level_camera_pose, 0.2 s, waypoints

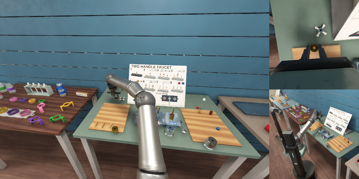R -164 514 782, 4 94 34, 99 0 -12, 28. Base. Camera 595, 0 49 87, 100 0 0
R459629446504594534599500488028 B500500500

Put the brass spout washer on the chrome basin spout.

R471625439504594534599500488022
